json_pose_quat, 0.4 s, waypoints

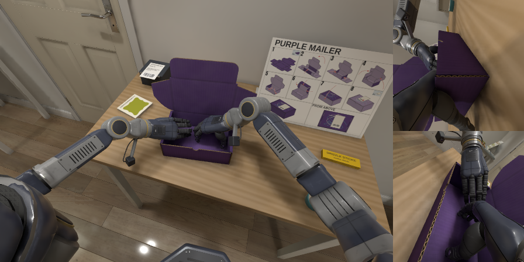R 513 51 796, 1 1 -100, 15 99 1, 78, tips 15 0 124, 21 92 125, 4 94 124, -12 94 122, -28 95 107. L 528 192 803, 67 -5 -74, -4 99 -11, 96, tips 15 13 123, 21 -104 125, 5 -104 126, -13 -105 122, -28 -103 103. Base. Head 12 52. Camera 103 15 1386, 60 13 -79, 21 -98 0
{"right": {"position": [0.513, 0.051, 0.796], "rotation": [0.005, 0.075, 0.997, 0.003], "gripper": 0.078, "thumb": [0.015, 0.000, 0.124], "index": [0.021, 0.092, 0.125], "middle": [0.004, 0.094, 0.124], "ring": [-0.012, 0.094, 0.122], "little": [-0.028, 0.095, 0.107]}, "left": {"position": [0.528, 0.192, 0.803], "rotation": [0.360, -0.039, 0.931, -0.045], "gripper": 0.096, "thumb": [0.015, 0.013, 0.123], "index": [0.021, -0.104, 0.125], "middle": [0.005, -0.104, 0.126], "ring": [-0.013, -0.105, 0.122], "little": [-0.028, -0.103, 0.103]}, "base": [0.000, 0.000, 0.000], "head": [0.210, 0.906]}

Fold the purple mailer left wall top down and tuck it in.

{"right": {"position": [0.513, 0.050, 0.825], "rotation": [0.002, 0.075, 0.997, 0.000], "gripper": 0.085, "thumb": [0.015, -0.004, 0.125], "index": [0.021, 0.098, 0.126], "middle": [0.004, 0.098, 0.125], "ring": [-0.012, 0.098, 0.122], "little": [-0.028, 0.099, 0.105]}, "left": {"position": [0.525, 0.197, 0.821], "rotation": [0.349, -0.043, 0.935, -0.038], "thumb": [0.015, 0.015, 0.122], "index": [0.021, -0.105, 0.124], "middle": [0.004, -0.107, 0.125], "ring": [-0.013, -0.107, 0.122], "little": [-0.028, -0.104, 0.103]}}
